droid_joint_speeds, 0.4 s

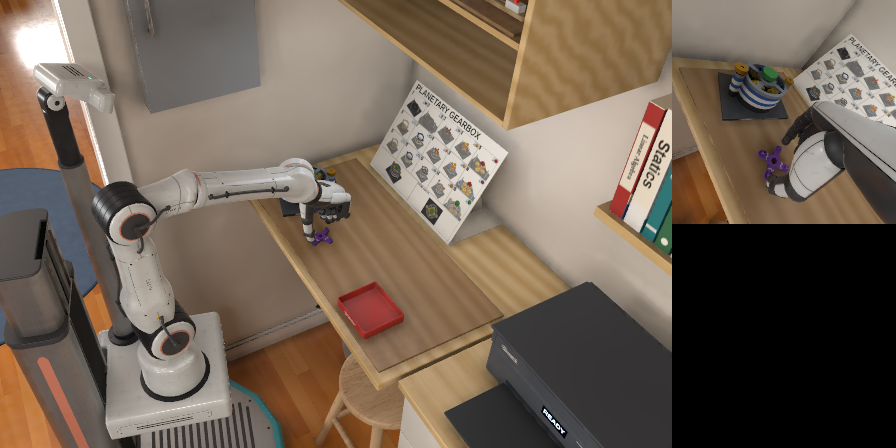R joints -24 -9 119 10 43 -46, 488 264 49, 1 0 -100, 70 71 0, 41, tips 22 23 177, 22 110 178, 9 61 105, -14 57 93, -30 56 84. Torso joints 269. Base. Camera 215 -1037 1245, 18 73 -67, 97 -23 1

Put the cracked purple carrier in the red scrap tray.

[-0.01, 0.02, 0.07, 0.05, -0.11, 0.02, 0.64, 0.000, 0.000, 0.000, 0.000, 0.000, 0.000, 0.000, 0.000, 0.000, 0.000, 0.000, 0.000, 0.000, 0.000, 0.000, 0.000, 0.000, 0.000, 0.000]
